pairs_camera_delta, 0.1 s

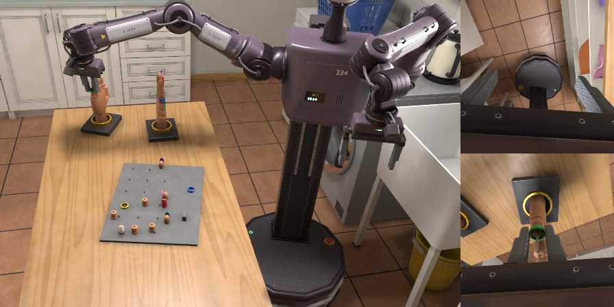R -479 -226 1564, -1 64 77, -98 -15 12, 22. L 333 19 1100, -6 80 59, -99 -11 5, 110. Base. Camera 1829, 6 -81 -59

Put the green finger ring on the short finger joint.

R: position x=+0 y=+0 z=+1 rotation rx=-1.2 ry=-0.2 rz=+0.1 grip=-22 | L: position x=+0 y=+0 z=+0 rotation rx=-0.1 ry=+0.0 rz=+0.0 | base forward=+0 left=+0 turn_left=+0.0
